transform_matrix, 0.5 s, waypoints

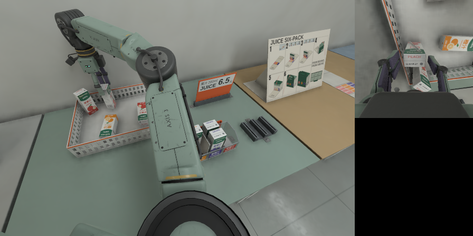R 661 482 943, 0 0 -100, -92 -40 0, 69. Base. Head 15 48. Camera 232 20 1323, 65 17 -74, 26 -97 0
matrix: 0.396 -0.918 0.002 0.661 -0.918 -0.396 -0.004 0.482 0.004 0.000 -1.000 0.943; gripper: 0.069
base: 0.000 0.000 0.000
head: 0.260 0.836

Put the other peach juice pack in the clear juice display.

matrix: 0.397 -0.918 0.001 0.661 -0.918 -0.397 -0.003 0.482 0.003 0.000 -1.000 0.943; gripper: 0.044
head: 0.260 0.834
